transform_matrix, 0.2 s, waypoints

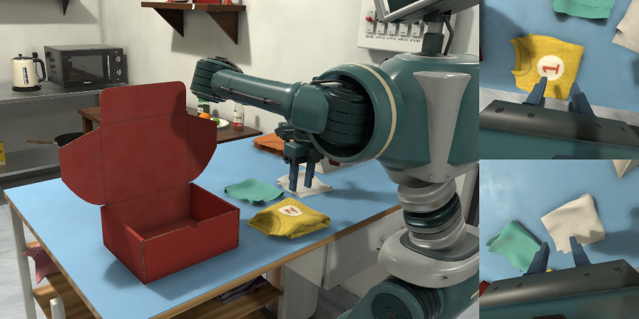R 495 -128 99, 1 1 -100, -41 -91 -1, 40. L 321 27 107, 2 4 -100, -5 -100 -4, 46. Base. Camera -428 869 570, 72 -60 -33, -63 -78 3
right matrix: 0.912 -0.410 0.011 0.495 -0.411 -0.912 0.011 -0.128 0.006 -0.014 -1.000 0.099; gripper: 0.040
left matrix: 0.999 -0.049 0.018 0.321 -0.049 -0.998 0.035 0.027 0.017 -0.036 -0.999 0.107; gripper: 0.046
base: 0.000 0.000 0.000

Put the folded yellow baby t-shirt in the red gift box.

right matrix: 0.941 -0.338 0.005 0.487 -0.339 -0.941 0.010 -0.156 0.001 -0.012 -1.000 0.098
left matrix: 0.999 -0.049 0.018 0.320 -0.050 -0.998 0.036 0.017 0.017 -0.036 -0.999 0.099
